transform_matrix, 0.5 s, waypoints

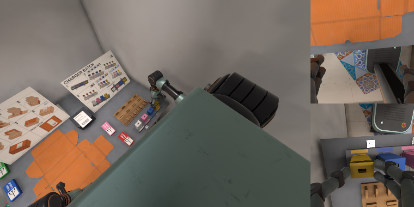R 404 -349 93, -10 7 -99, -14 99 8, 39, tips 0 -28 145, 12 27 146, -12 28 147. L 250 269 141, 0 0 -100, 0 -100 0, 126, tips 0 75 145, 12 -74 147, -12 -74 147. Base. Camera 98 -46 817, 36 -35 -86, -69 -72 0
right matrix: -0.986 -0.135 -0.096 0.404 -0.142 0.988 0.068 -0.349 0.085 0.080 -0.993 0.093; gripper: 0.039; thumb: 0.000 -0.028 0.145; index: 0.012 0.027 0.146; middle: -0.012 0.028 0.147
left matrix: 1.000 0.000 -0.001 0.250 0.000 -1.000 0.000 0.269 -0.001 0.000 -1.000 0.141; gripper: 0.126; thumb: 0.000 0.075 0.145; index: 0.012 -0.074 0.147; middle: -0.012 -0.074 0.147
base: 0.000 0.000 0.000

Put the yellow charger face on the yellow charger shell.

right matrix: -0.982 -0.132 -0.138 0.406 -0.145 0.985 0.093 -0.350 0.124 0.111 -0.986 0.088; gripper: 0.025; thumb: 0.000 -0.025 0.144; index: 0.012 0.025 0.146; middle: -0.012 0.025 0.146
base: 0.000 0.000 -0.001
